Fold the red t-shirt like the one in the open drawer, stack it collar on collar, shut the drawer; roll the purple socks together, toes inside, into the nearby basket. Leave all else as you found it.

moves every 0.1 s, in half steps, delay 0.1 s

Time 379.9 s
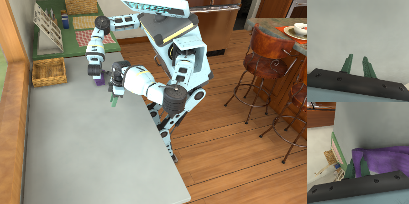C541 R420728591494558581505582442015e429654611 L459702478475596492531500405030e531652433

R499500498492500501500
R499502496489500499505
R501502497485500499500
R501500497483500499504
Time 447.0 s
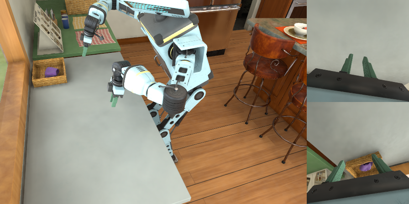C541 R396696597467594494517500402080e438635674 L459702478475596492531500405030e531652433

done
